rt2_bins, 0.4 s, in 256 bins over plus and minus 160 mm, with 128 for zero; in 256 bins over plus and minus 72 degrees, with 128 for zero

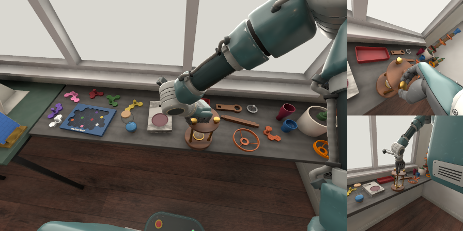R 467 -9 198, 1 1 -100, 67 -75 0, 18, tips 16 28 124, 24 61 125, 6 61 125, -10 41 62, -21 40 56. Base. Camera 126 12 669, 59 11 -80, 18 -98 0

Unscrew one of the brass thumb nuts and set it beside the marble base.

0 130 127 128 127 128 200 246 128 128 128 128 128 128 128 128 128 128 129 125 127 128 126 128 128 128
